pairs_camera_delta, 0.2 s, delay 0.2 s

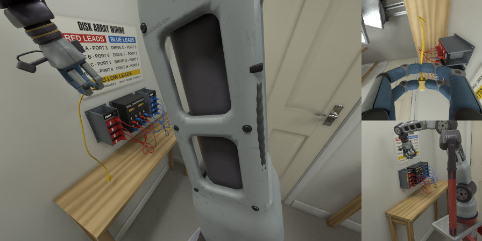R -283 -92 416, 19 66 72, -83 -29 48, 0, tips 18 -7 130, 18 5 130, -18 13 130, -18 -13 130. Base. Camera 1414, 0 -86 -51

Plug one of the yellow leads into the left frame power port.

position x=+2 y=-9 z=-4 rotation rx=+0.3 ry=-2.4 rz=-1.7 thumb thumb_x=+0 thumb_y=+16 thumb_z=-12 index index_x=+0 index_y=-25 index_z=-21 middle middle_x=+0 middle_y=-25 middle_z=-18 ring ring_x=+0 ring_y=+25 ring_z=-19
